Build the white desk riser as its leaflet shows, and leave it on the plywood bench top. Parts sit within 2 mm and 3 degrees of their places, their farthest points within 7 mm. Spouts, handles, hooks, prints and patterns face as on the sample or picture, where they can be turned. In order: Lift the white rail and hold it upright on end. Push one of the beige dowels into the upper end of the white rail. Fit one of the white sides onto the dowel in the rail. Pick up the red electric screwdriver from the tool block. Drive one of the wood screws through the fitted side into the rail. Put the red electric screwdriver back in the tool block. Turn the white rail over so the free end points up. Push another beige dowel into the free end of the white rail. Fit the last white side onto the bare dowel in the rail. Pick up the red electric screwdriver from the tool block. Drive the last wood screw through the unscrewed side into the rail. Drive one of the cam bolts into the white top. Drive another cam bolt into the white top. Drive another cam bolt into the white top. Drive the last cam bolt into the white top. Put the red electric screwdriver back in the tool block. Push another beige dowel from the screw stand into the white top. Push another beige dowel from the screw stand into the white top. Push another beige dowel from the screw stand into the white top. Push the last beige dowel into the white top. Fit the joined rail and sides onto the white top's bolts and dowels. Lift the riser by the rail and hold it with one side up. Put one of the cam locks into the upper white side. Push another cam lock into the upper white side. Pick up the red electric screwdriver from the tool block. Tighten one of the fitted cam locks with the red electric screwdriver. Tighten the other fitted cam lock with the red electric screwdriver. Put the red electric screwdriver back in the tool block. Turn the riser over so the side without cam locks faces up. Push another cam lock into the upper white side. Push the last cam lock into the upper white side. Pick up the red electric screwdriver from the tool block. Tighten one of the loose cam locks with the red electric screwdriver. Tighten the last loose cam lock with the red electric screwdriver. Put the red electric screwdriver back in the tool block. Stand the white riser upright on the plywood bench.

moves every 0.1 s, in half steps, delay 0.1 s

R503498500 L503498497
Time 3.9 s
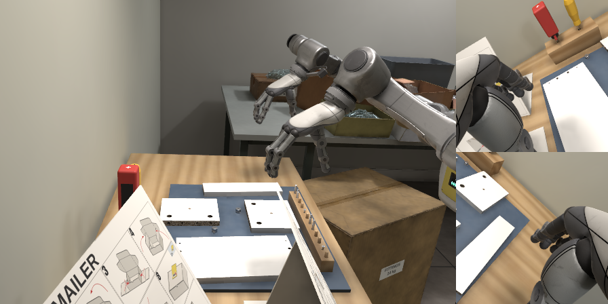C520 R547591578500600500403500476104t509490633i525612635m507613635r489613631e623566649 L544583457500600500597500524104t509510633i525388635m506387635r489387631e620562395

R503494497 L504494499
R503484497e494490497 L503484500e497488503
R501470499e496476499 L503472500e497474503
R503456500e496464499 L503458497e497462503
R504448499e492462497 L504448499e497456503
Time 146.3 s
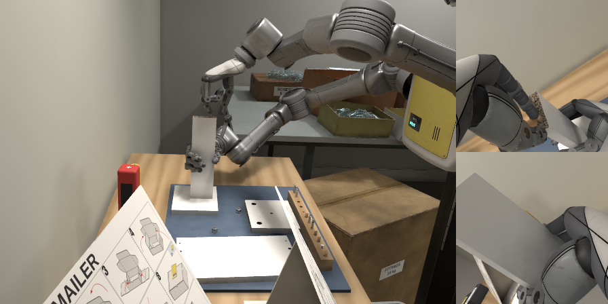C520 R493610525527503404404501473022t515528631i526571632m507560633r489568628e571591632 L498575533497600497599503512004t516465635i517435635m507453580r489457571e567513459

Rt493539485 Li499494502
Rt493539485 Li499493502
Rt493539485m499494498
Rt493539485 L506536497i499492502
Rt493539485 L506528497
Rt493539485m500494497 L506516497i499492502
Rt493539485 L504496499e503490506
Rt493539485m500494498 L504474499i499493502
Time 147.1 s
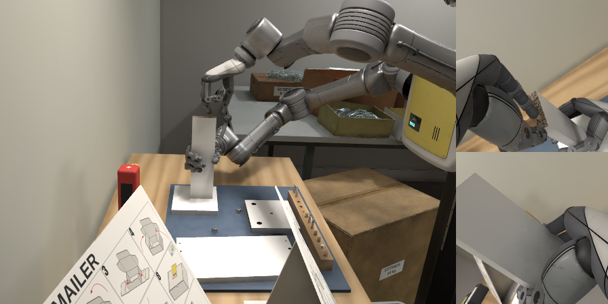C520 R493610525527503404404501473022t515528631i526571632m507559632r489568628e571591632 L498575533499600497599501512006t516465635i516433636m507453580r489457571e568512459

Rt493539485m500496499 L503462497
Rt493539485 L503460497i500503499
Rt493539485 L503476497i501505498
Rt493539485 Li501505499
Rt493539485
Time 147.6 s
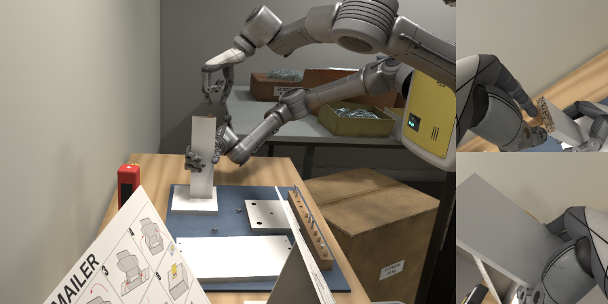C520 R493610525527503404404501473022t515528631i526571632m507560632r489568628e571591633 L498568533500600496599500512006t516465635i517433636m507453580r489457571e569508459

Rt493539485 Li500501500
Rt493539485
Rt493539485 Lt498508501i499488500m499498505r500500501
Rt493539485 Lt495532501i499461497m498485525r499499514
Rt493539485 Lt492554493i501440486m497449540r497474542
Rt493539485 Lt492559482i505445480m498421529r497426545
Rt493539485 Lt495543480i505464480m499424505r500405518
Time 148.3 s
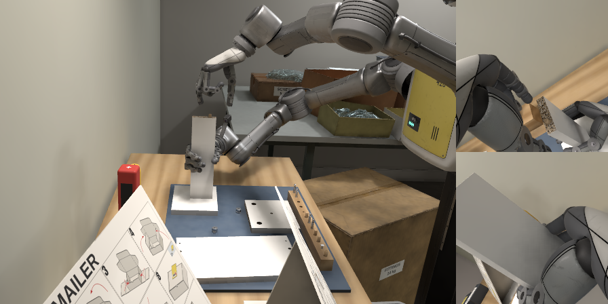C520 R493610525527503404404501473022t515528631i526571632m507560632r489568628e571591633 L498568533500600496599500512088t509507634i517384629m504421617r487445604e569508459

Rt493539485 L503498497i507482487m503455491
Rt493539485 Lt499508492m503481492r502470487
Rt493539485 Lt500503496r501492494
Rt493539485
Rt493539485 L501500496t500499501i500502502m500502502r500501502
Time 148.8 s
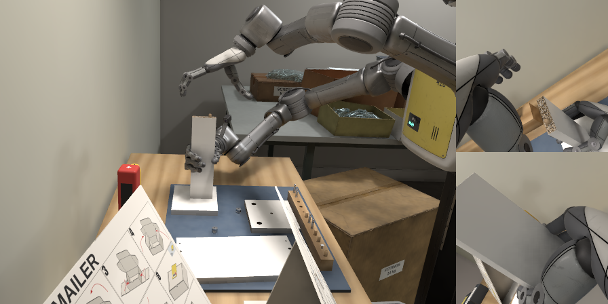C520 R493610525527503404404501473022t515528631i526571632m507560632r489568628e571591633 L498568533500600496599500512104t506539615i525357611m507357613r488358609e569508459

Rt493539485 L499500484t500495503i500505505m500506505r500505506
Rt493539485 L496498467501500501500t501493507i500508508m500509508r500509509
Rt493539485 L490498440500500503500t501489509i500510509m500510509r500510509
Rt493539485 L485498415501500504500t500494506i500510509m500505504r500506505
Rt493539485 L482500401501502504500t500497503i500505504m500505504r500506504e516506427
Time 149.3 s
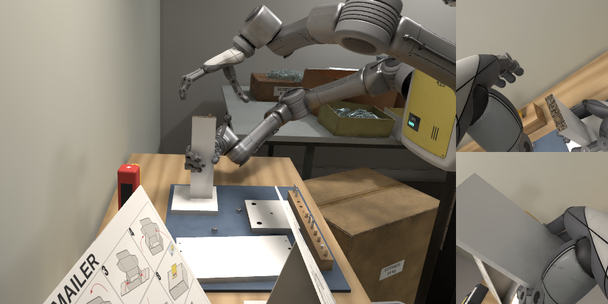C520 R493610525527503404404501473022t515528631i526571632m507560632r489568628e571591633 L497568527499600496599501511104t506531622i525366620m507366621r489366617e570508454

Rt493539485 L485498395500502506500t500498501i500504503m500504503e521504424
Rt493539485 L502498401500500506500t500499501i500502501m500499500e526504423
Rt493539485 L524502413501500504500t499497501i500504502m500500499e531504420
Rt493539485 L547508427501500504500t500501499i500501500m500501501
Rt493539485 L562520446500502503500t500501499m500501501
